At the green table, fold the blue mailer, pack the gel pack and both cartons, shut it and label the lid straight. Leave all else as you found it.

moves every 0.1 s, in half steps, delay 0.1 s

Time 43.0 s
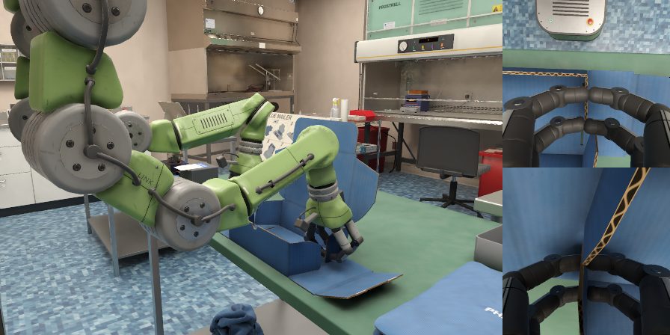C514 R544596441522596517434502575000t519492629i518507629m482507628r482492629e472550383 L492584482483598489446500584000t518508630i518495630m482492630r482505628e431531462

Rm500491497r500510496
hold
Ri500491495
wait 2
Rt500509494i500485490m500485491r500516491 L498504503502500497500
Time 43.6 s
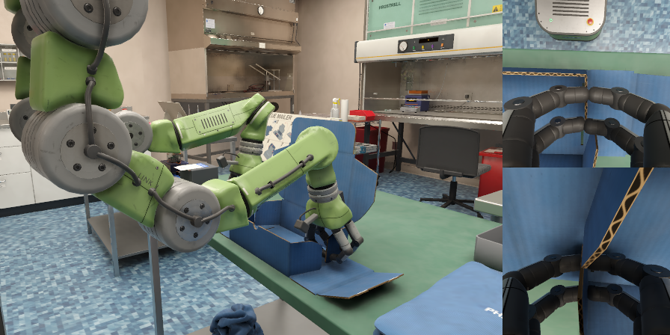C514 R544597442523596516434503575000t519492629i518507630m482507628r482492629e472550383 L492584482483598489446500584000t518508630i518495630m482492630r482505628e431531462

Rt500512492i500480486m500480487r500520487 L496504509507500490500
L502504517511500486500
Rr500521487 L515506524509500484500t500499499
L522506527508502486500
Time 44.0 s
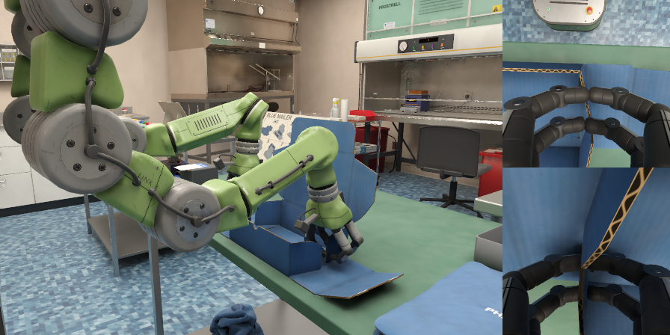C514 R544597442523596516434503575000t519492629i518507629m482507628r482492629e472550383 L493584484491599494446500584000t518508630i518496629m482493630r482506629e428534461

L525504524507500490500
L526504522506500492500t500495497i500507497m500508495r500493496
L526504522506500492500t500490494i500514491m500516489r500485491
L518510516505500494500t500486491i500519487m500521485r500480486
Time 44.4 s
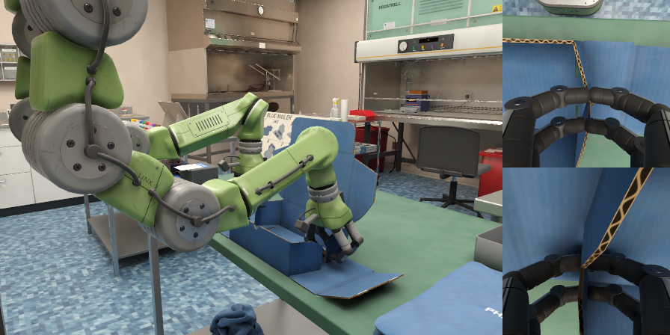C514 R544597442523596517434503575000t519492629i518507629m482507628r482492629e472550383 L498585489498600498446500584000t518508629i518497628m482494630r482505629e429536462

Rt500511493i500481487m500482488r500519488 L510518507t500487492i500518487m500520486r500481487
R501514498t500505497i500491495m500491496r500509496 L503520502t500489494i500517489m500518489r500482490
R500508500t500499500i500500499m500499500r500501500 Lt500491495i500514491m500516492r500485492
R500506500i500501499m500501500r500499500 Lt500493497i500511494m500513495r500488495
